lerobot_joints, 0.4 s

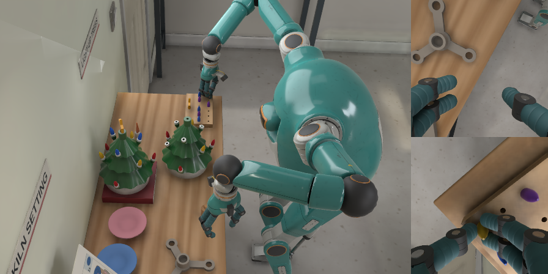R joints 89 95 -84 130 88 -69 1, 364 -320 37, -1 0 -100, 58 81 -1, 2, tips 0 -10 146, 12 9 147, -12 9 147. L joints 80 124 -58 120 -66 84 -135, 328 452 200, 0 0 -100, -91 -42 0, 48, tips 0 33 146, 12 -32 147, -12 -32 147. Torso joints 437. Base. Camera 402 1207 1282, -2 -71 -70, -100 -2 4
{"right_j1.pos": 89.0, "right_j2.pos": 95.2, "right_j3.pos": -84.1, "right_j4.pos": 130.0, "right_j5.pos": 88.2, "right_j6.pos": -69.5, "right_j7.pos": 1.1, "right_grip.pos": 2, "right_thumb_x.pos": 0.0, "right_thumb_y.pos": -10.2, "right_thumb_z.pos": 146.1, "right_index_x.pos": 11.5, "right_index_y.pos": 8.9, "right_index_z.pos": 147.3, "right_middle_x.pos": -11.5, "right_middle_y.pos": 9.3, "right_middle_z.pos": 147.2, "left_j1.pos": 79.9, "left_j2.pos": 123.6, "left_j3.pos": -58.2, "left_j4.pos": 120.2, "left_j5.pos": -65.7, "left_j6.pos": 84.4, "left_j7.pos": -134.7, "left_grip.pos": 38, "left_thumb_x.pos": 0.0, "left_thumb_y.pos": 32.9, "left_thumb_z.pos": 145.8, "left_index_x.pos": 11.5, "left_index_y.pos": -31.8, "left_index_z.pos": 146.7, "left_middle_x.pos": -11.5, "left_middle_y.pos": -31.7, "left_middle_z.pos": 146.7, "t1.pos": 437.2, "forward.pos": 0.0, "left.pos": 0.0, "turn_left.pos": 0.0}

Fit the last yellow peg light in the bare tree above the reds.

{"right_j1.pos": 89.6, "right_j2.pos": 95.6, "right_j3.pos": -83.6, "right_j4.pos": 130.2, "right_j5.pos": 89.0, "right_j6.pos": -70.2, "right_j7.pos": 0.9, "right_grip.pos": 0, "right_thumb_x.pos": 0.0, "right_thumb_y.pos": -7.2, "right_thumb_z.pos": 144.6, "right_index_x.pos": 11.5, "right_index_y.pos": 6.4, "right_index_z.pos": 145.8, "right_middle_x.pos": -11.5, "right_middle_y.pos": 8.8, "right_middle_z.pos": 145.9, "left_j1.pos": 79.9, "left_j2.pos": 123.7, "left_j3.pos": -58.2, "left_j4.pos": 120.3, "left_j5.pos": -65.7, "left_j6.pos": 84.3, "left_j7.pos": -134.7, "left_grip.pos": 38, "left_thumb_x.pos": 0.0, "left_thumb_y.pos": 33.1, "left_thumb_z.pos": 145.8, "left_index_x.pos": 11.5, "left_index_y.pos": -31.9, "left_index_z.pos": 146.6, "left_middle_x.pos": -11.5, "left_middle_y.pos": -31.8, "left_middle_z.pos": 146.7, "t1.pos": 437.2, "forward.pos": 0.0, "left.pos": 0.0, "turn_left.pos": 0.0}
